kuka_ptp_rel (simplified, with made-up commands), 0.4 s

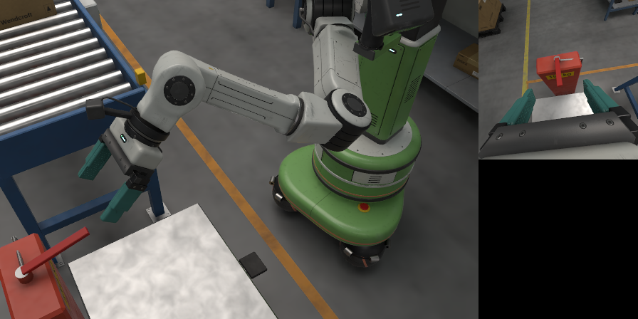R joints -48 84 64 93 117 77 -29, 1034 103 1126, 70 -14 -70, -19 -98 0, 94. Torso joints 342. Camera 1197 604 1716, -47 -50 -73, -73 69 0

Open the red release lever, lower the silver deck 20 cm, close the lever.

END
